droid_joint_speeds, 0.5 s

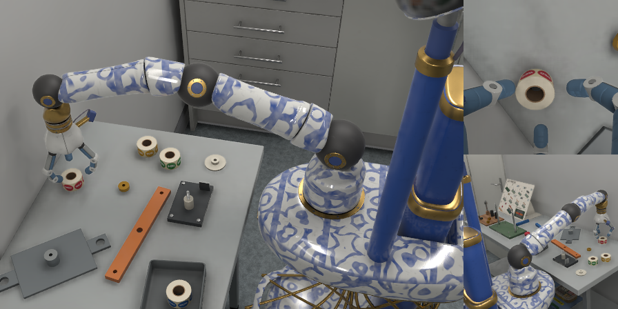R joints 5 65 35 38 -32 82 -108, 699 67 58, 1 1 -100, -56 83 0, 65, tips 0 -40 142, 35 20 142, -35 20 142. Torso joints 496. Base. Camera 87 954 1152, 15 -67 -73, -98 -21 -1

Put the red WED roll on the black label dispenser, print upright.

[-0.02, 0.12, -0.03, -0.03, -0.01, -0.10, -0.01, 0.55, 0.000, 0.000, 0.000, 0.000, 0.000, 0.000, 0.000, 0.000, 0.000, 0.000, 0.000, 0.000, 0.000]
